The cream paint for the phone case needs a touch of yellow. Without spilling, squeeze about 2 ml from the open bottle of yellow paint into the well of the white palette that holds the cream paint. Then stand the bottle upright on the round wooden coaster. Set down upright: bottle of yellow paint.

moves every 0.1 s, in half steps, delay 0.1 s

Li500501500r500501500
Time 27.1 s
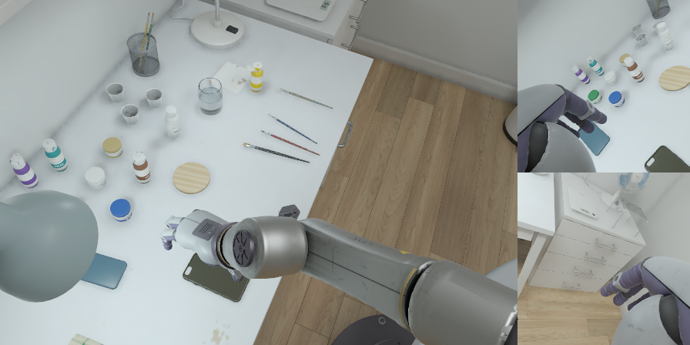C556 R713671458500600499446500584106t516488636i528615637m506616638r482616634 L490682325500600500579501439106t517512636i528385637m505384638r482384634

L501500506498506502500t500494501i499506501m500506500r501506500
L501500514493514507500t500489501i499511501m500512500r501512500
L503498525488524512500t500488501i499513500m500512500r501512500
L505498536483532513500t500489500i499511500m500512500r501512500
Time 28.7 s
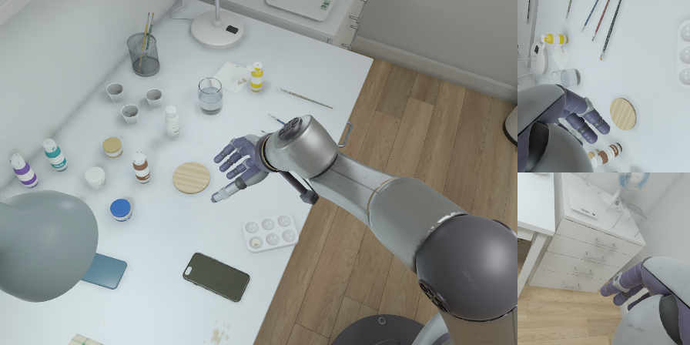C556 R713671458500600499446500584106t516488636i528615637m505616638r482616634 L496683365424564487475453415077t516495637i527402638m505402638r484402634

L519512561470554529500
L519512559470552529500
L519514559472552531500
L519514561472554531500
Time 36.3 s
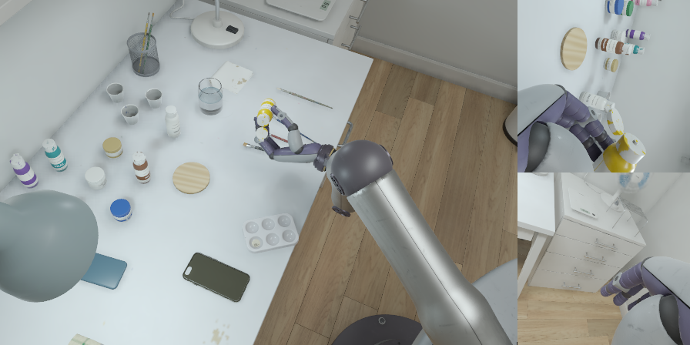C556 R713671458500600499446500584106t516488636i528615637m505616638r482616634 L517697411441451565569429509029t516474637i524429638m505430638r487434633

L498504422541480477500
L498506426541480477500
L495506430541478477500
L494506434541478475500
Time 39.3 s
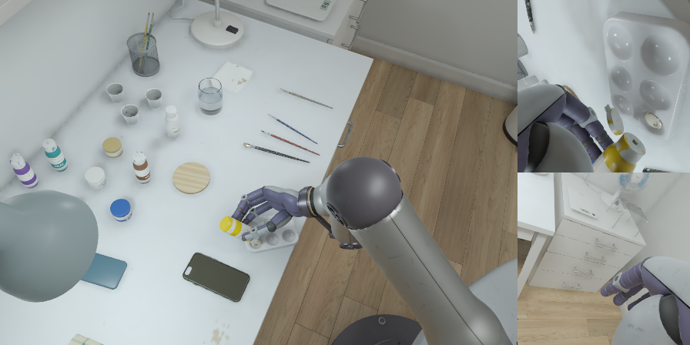C556 R713671458500600499446500584106t516488636i528615637m505616638r482616634 L507723357419537455528457414028t517474637i524429638m506429638r487434634

L506500499
Lt502468489i499519493m500511496
Lr500503499
hold
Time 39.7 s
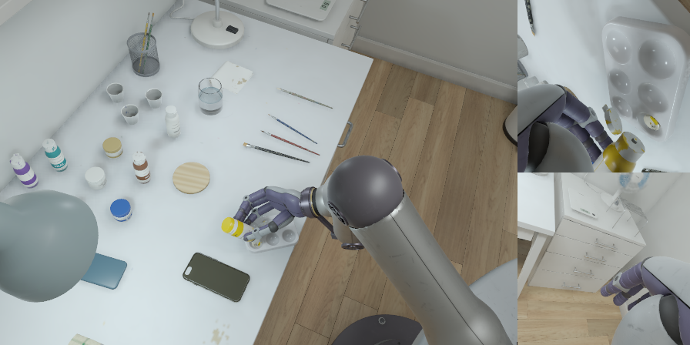C556 R713671458500600499446500584106t516488636i528615637m505616638r482616634 L508723357419537455528457414027t517473637i524429638m505430638r487436634

hold
hold
hold
hold
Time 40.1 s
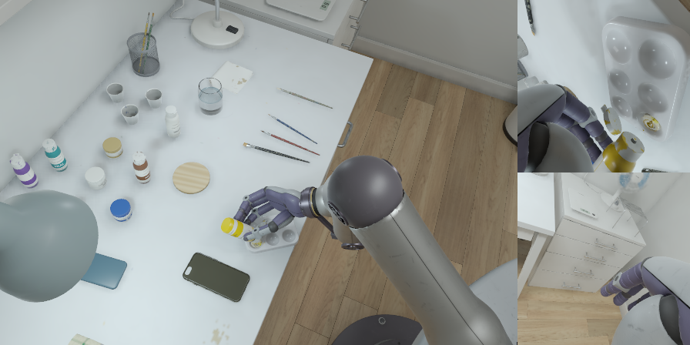C556 R713671458500600499446500584106t516488636i528615637m505616638r482616634 L508723357419537455528457414026t517473637i524429638m506430638r487436633

hold
hold
hold
hold
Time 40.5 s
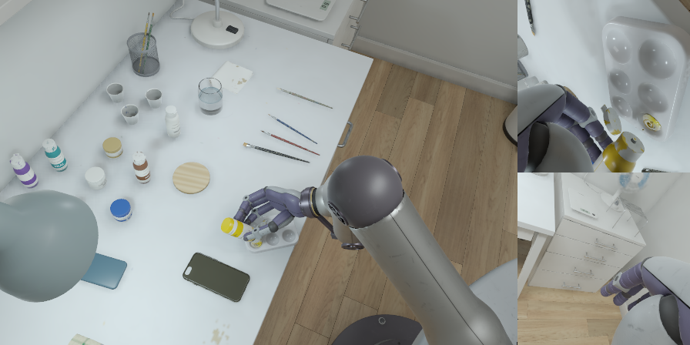C556 R713671458500600499446500584106t516488636i528615637m506616638r482616634 L508723357419537455528457414026t517473637i524429638m506430638r487436633

hold
Lt502464486i498522492m500512495r500503499
Lt503460484i498524491m500513495r500504499
hold
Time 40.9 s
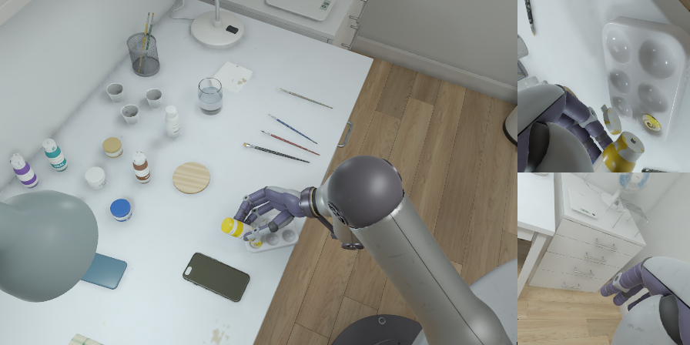C556 R713671458500600499446500584106t516488636i528615637m506616638r482616634 L508723357419537455528457414026t517472637i524429638m505430638r487437633

Li498525490m500514494r500503499
Lr500499500
hold
hold
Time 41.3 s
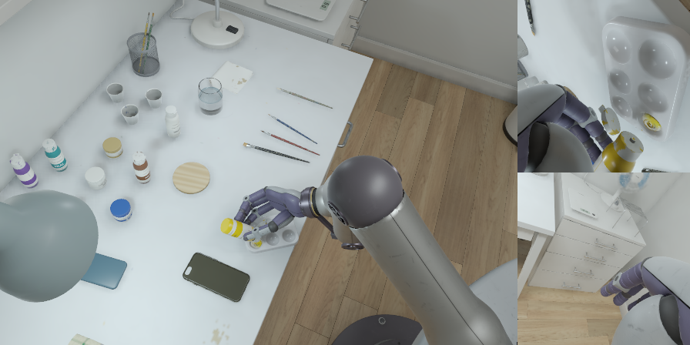C556 R713671458500600499446500584106t516488636i528615637m506616638r482616634 L508723357419537455528457414026t517472637i524429638m505430638r487438633

Lr500502500
hold
hold
Lt503460483r500498501
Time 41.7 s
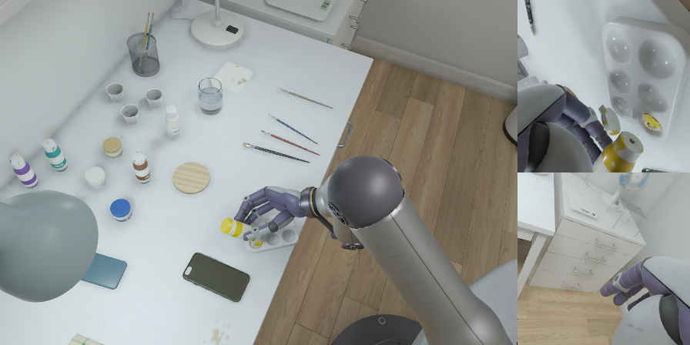C556 R713671458500600499446500584106t516488636i528615637m505616638r482616634 L508723357419537455528457414026t516472637i524429638m505430638r487438633

Lr500497501
hold
hold
Lr500501500
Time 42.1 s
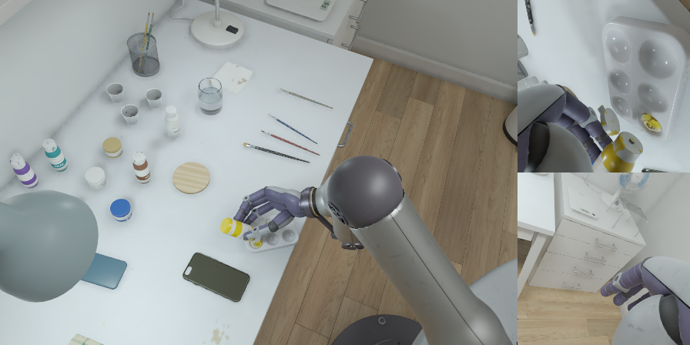C556 R713671458500600499446500584106t516488636i528615637m506616638r482616634 L508723357419537455528457414026t515471636i524429638m505430638r487436634

hold
hold
Lt505461484r500499500
hold
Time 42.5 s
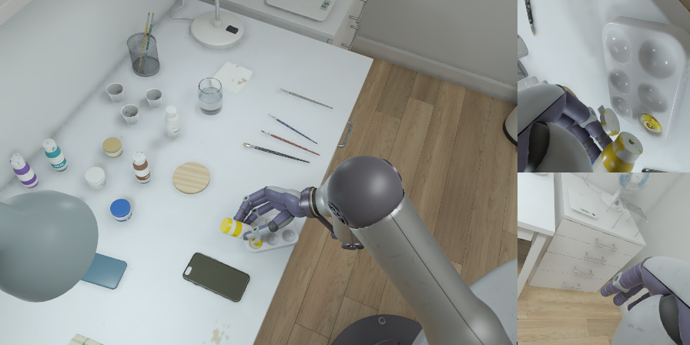C556 R713671458500600499446500584106t516488636i528615637m505616638r482616634 L508723357419537455528457414026t515471636i524429638m506430638r487437634

hold
Lr500501499
hold
Lm500515493r500502499
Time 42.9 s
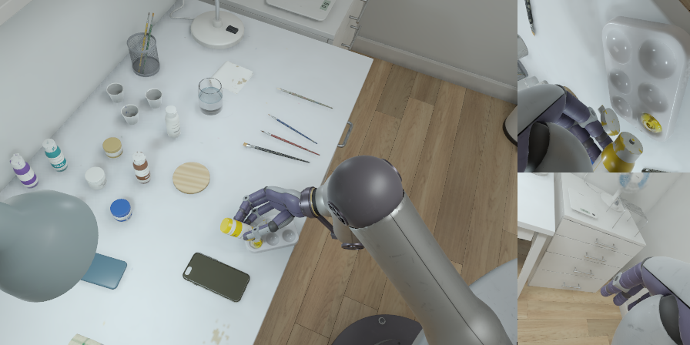C556 R713671458500600499446500584106t516488636i528615637m506616638r482616634 L508723357419537455528457414026t516472637i524429638m505430638r487437633

hold
hold
hold
hold
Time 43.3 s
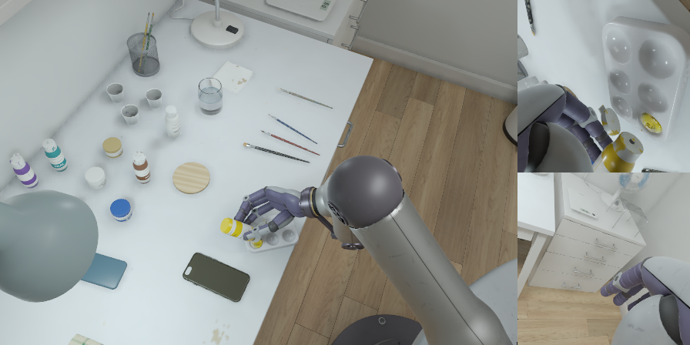C556 R713671458500600499446500584106t516488636i528615637m506616638r482616634 L508723357419537455528457414026t516472637i524429638m505430638r487438633

hold
hold
hold
Lt505463485i498523491m500513494r500500501
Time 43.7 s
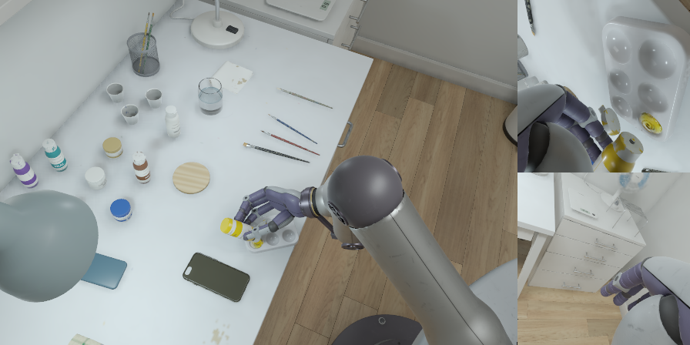C556 R713671458500600499446500584106t516488636i528615637m505616638r482616634 L508723357419537455528457414026t516472637i524429638m506430638r487438633

Lt504470490i499519494m500511496r500499501
Lt503476493i499515495m500509496r500498501
Lt502480495i499513496m500508497r499497501
Lt502483495i499512496
